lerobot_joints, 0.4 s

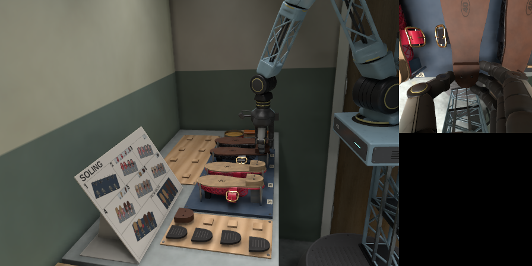R joints -22 24 -36 138 30 24 63, 471 -85 100, -1 -4 -100, -21 -98 4, 47, tips 0 -34 175, 30 37 178, 0 36 178, -30 23 175. Torso joints 489. Camera 593 1146 604, 12 -94 -33, -99 -10 -6
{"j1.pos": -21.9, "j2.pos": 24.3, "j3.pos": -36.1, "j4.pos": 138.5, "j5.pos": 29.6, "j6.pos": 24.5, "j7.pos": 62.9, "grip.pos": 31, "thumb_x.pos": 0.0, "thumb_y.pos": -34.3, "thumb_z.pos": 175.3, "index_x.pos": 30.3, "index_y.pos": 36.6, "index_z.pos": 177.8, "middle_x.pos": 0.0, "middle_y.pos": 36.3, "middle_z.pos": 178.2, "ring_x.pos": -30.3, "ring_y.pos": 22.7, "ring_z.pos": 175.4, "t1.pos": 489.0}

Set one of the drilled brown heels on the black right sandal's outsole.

{"j1.pos": -21.3, "j2.pos": 24.6, "j3.pos": -35.5, "j4.pos": 138.5, "j5.pos": 30.1, "j6.pos": 24.3, "j7.pos": 62.3, "grip.pos": 33, "thumb_x.pos": 0.0, "thumb_y.pos": -35.5, "thumb_z.pos": 175.3, "index_x.pos": 30.3, "index_y.pos": 37.7, "index_z.pos": 177.8, "middle_x.pos": 0.0, "middle_y.pos": 37.4, "middle_z.pos": 178.2, "ring_x.pos": -30.3, "ring_y.pos": 23.7, "ring_z.pos": 175.3, "t1.pos": 488.7}
